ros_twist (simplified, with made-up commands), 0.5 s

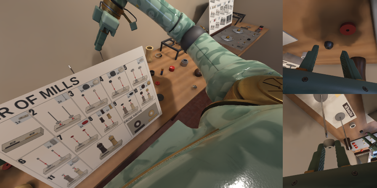R 559 -158 230, 21 57 -79, -94 34 0, 23. L 459 267 44, 44 -42 -79, 68 73 0, 49. Base. Head -39 53. Camera 147 -47 428, 47 -38 -80, -63 -78 0

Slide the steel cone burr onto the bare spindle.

right_twist: {linear: {x: 0.006, y: 0.000, z: -0.026}, angular: {x: 0.00, y: 0.00, z: 0.00}}
right_gripper: {position: 0.000}
left_twist: {linear: {x: 0.000, y: 0.000, z: 0.000}, angular: {x: 0.00, y: 0.00, z: 0.00}}
left_gripper: {position: 0.049}
cmd_vel: {linear: {x: 0.000, y: 0.000}, angular: {z: 0.000}}
head: {pan: 0.00, tilt: 0.00}
